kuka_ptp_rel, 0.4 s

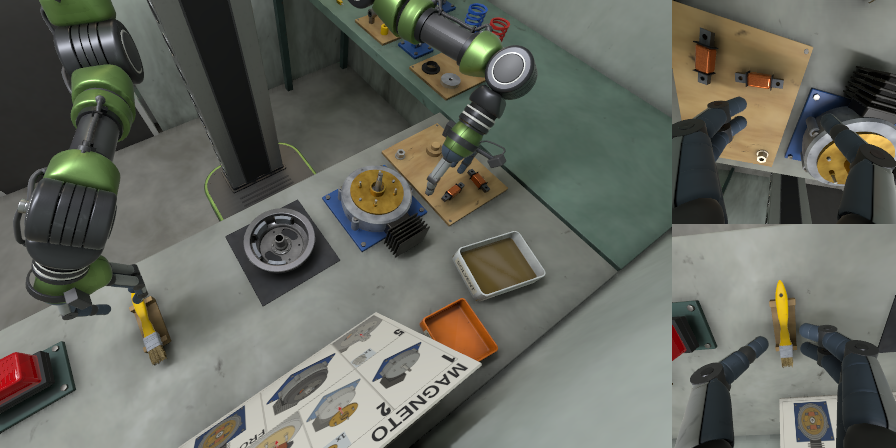R joints 17 17 83 -38 -87 -110, 550 -436 103, -1 0 -100, -1 100 0, 34, tips 0 -26 145, 12 25 146, -12 25 146. L joints 9 29 62 40 -90 92, 641 234 82, -1 0 -100, 18 -98 0, 81, tips 0 50 146, 12 -48 147, -12 -49 147. Torso joints 716. Base. Camera 884 -219 665, -40 28 -87, 54 84 1

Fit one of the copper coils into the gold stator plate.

R: GRIP(34.0)
L: PTP_REL {A1 1.87, A2 1.35, A3 -3.42, A4 0.54, A5 1.56, A6 -1.36}
L: GRIP(81.5)
